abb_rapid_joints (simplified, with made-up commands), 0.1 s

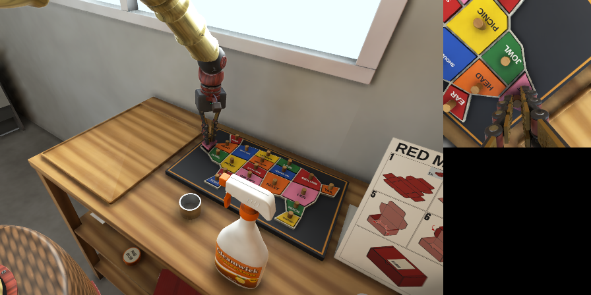R joints -18 41 27 64 0 46 -45, 706 218 919, 1 0 -100, -89 45 -1, 11. Torso joints 311. Base. Camera 216 -310 1450, 57 54 -63, 72 -69 6
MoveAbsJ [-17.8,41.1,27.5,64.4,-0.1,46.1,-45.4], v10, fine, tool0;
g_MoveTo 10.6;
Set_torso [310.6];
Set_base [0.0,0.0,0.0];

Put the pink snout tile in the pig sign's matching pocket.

MoveAbsJ [-17.9,41.4,27.4,64.3,-0.2,46.2,-45.9], v20, fine, tool0;
g_MoveTo 0.3;
Set_base [-0.1,-0.1,0.0];
